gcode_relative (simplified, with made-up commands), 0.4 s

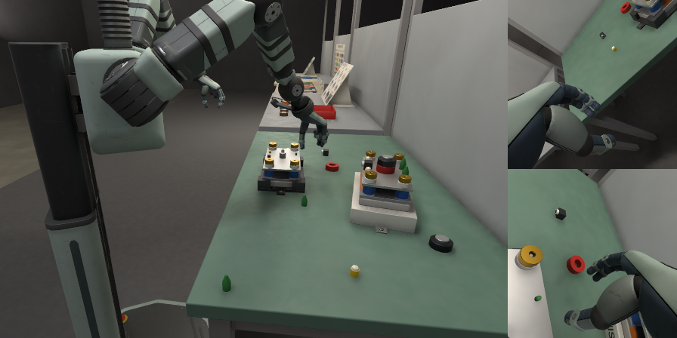R 567 -55 958, -1 0 -100, 99 12 -1, 56, tips 12 5 104, 20 73 105, 5 74 105, -8 34 56. L 374 389 1016, 0 -1 -100, -94 34 -1, 37, tips 12 -15 105, 20 -64 105, 5 -64 105, -8 -34 55. Base. Camera 53 -863 1248, 34 86 -37, 93 -37 1

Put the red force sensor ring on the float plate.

T1 G91 G1 X75.3 Y15.6 Z-35.5 A0.3 B-0.1 C14.3 S56.0
